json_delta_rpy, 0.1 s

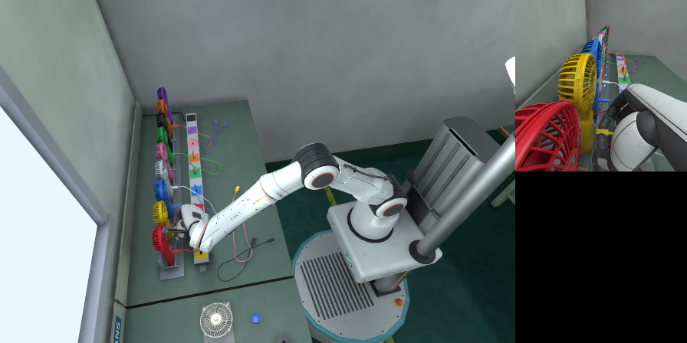R 784 -184 66, 52 -16 -84, -25 -97 2, 0, tips 22 53 154, 26 80 158, 9 64 88, -15 62 78, -32 60 72. Base. Camera 615 476 1137, -15 -62 -77, -97 25 -1

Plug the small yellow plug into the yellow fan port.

{"arm": {"position": {"x": 0.7, "y": 0.2, "z": 0.1}}}
